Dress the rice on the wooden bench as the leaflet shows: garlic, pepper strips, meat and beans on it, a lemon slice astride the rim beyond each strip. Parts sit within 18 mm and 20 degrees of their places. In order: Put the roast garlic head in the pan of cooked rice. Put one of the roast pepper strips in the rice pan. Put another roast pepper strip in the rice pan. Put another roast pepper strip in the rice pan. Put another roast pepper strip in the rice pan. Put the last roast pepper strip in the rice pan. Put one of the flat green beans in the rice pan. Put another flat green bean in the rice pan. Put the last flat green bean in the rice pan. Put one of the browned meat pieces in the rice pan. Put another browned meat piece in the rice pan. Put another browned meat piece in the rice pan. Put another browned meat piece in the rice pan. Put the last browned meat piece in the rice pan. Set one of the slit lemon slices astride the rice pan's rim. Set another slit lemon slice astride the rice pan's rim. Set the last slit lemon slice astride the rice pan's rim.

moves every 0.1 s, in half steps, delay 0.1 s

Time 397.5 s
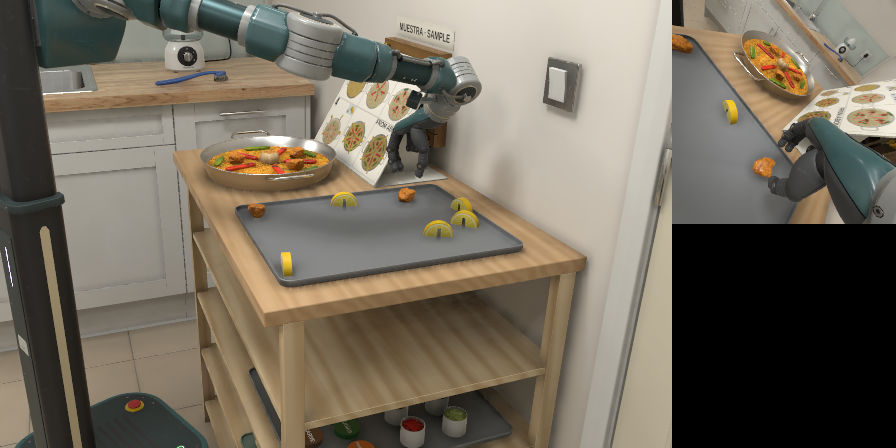C522 R542606598500600499436501577045t515517624i524577625m507577626r490540566l478539559e490537547

hold
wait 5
R496516501
R494536501502500502500
R494552501
R494552499t500501500m500499500
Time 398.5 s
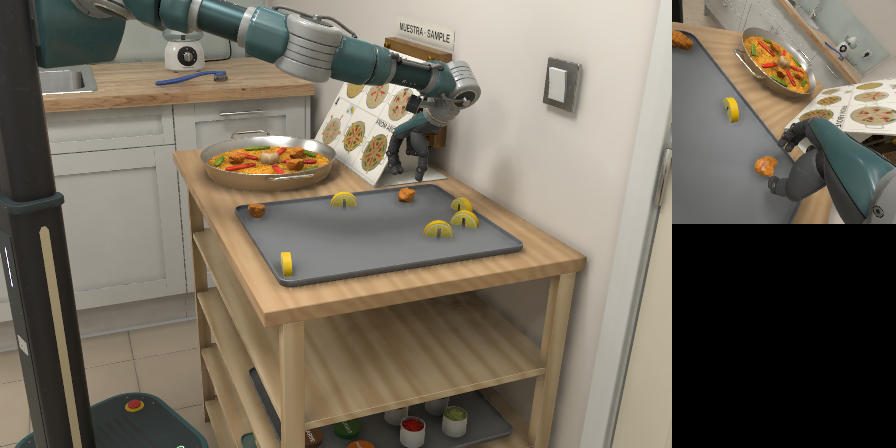C522 R542610598500600499436500577045t515517624i524577625m507577626r490540566l478539559e490539549

R494540499t500502500i500498500m500498500
R494526499
R496510499t500501500
hold
hold
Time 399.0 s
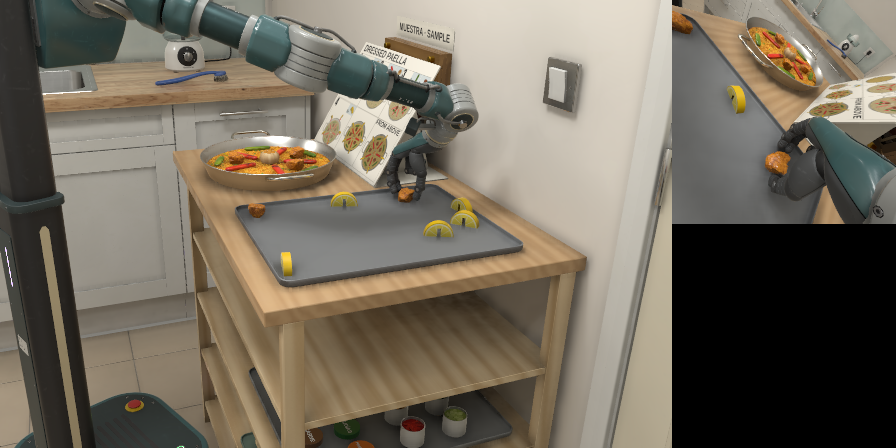C522 R542619598499600500436499577042t515518624i524575625m507576626r490540566l478539559e490543555

Rt500503500i500497500m500496500
Rt500505500i500495500m500494500
Ri500495500m500494500
Rt500505500i500495500m500494500
Rt500504500i500495500m500494500
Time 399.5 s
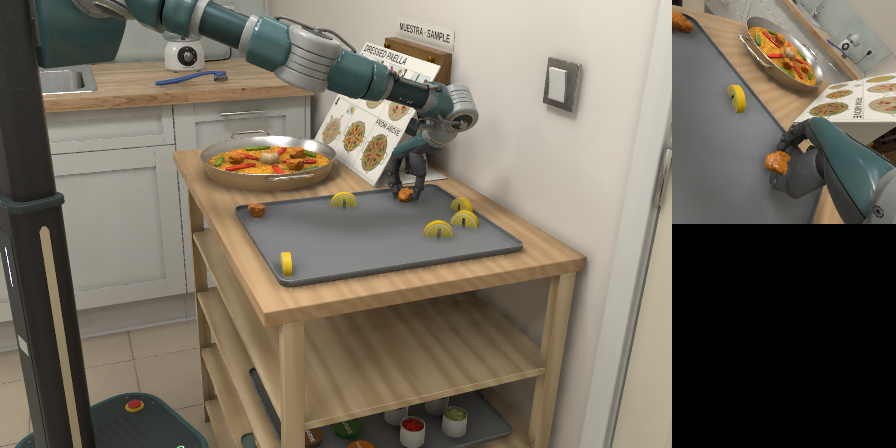C522 R542619598499600500436500577032t515523625i524570625m507569626r490540566l478539559e490543555

Rt500499500i500495500m500499499
Rt500499500i500494500
Rt500506499i500499500m499496499
Rt501512498i499499499m499494499r500500497l501501498
Rt501509498i499500499m500496499
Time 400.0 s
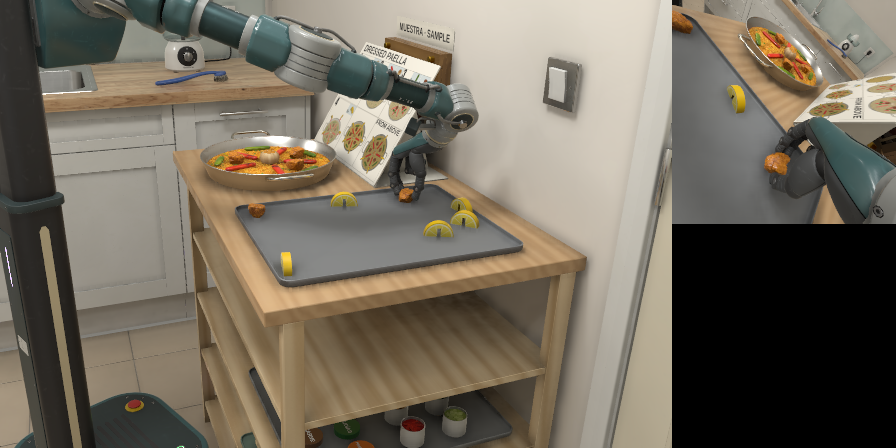C522 R542619598499600500436500577029t515523625i524566626m506567625r490540566l478539559e490543555

Rt500507499r500500497l501500497
Ri500498499r500500497l500500498
Rt499505499l500500498
hold
Rr500501499l500501499
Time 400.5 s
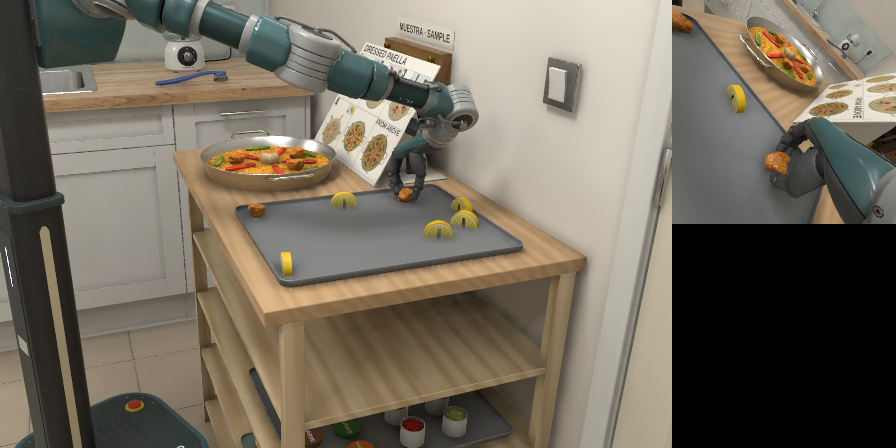C522 R542619598499600500436500577028t515524625i524567625m507567625r490540561l479540555e490543555

hold
R494490499
R494474499
R489450505500496500500
R478428513500488500500
